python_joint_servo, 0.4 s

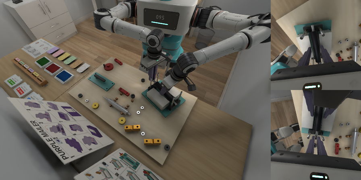R joints 101 3 -94 89 -79 86 -157, 400 60 118, 0 0 -100, 89 -46 0, 12. L joints 114 41 -119 99 -60 69 110, 446 156 101, -11 -22 -97, 89 -46 0, 42. Torso joints 309. Base. Camera 877 203 681, -52 -29 -81, -42 91 -5
right.servo_j([1.759, 0.055, -1.644, 1.562, -1.387, 1.509, -2.745])
right.gripper.move(0.012)
left.servo_j([1.986, 0.709, -2.078, 1.730, -1.045, 1.210, 1.925])
left.gripper.move(0.042)
torso.move(0.309)
base.move(0.000, 0.000, 0.000)

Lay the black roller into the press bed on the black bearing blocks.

right.servo_j([1.713, 0.169, -1.661, 1.732, -1.497, 1.368, -2.679])
right.gripper.move(0.000)
left.servo_j([2.086, 0.663, -1.998, 1.600, -0.968, 1.393, 1.871])
left.gripper.move(0.082)
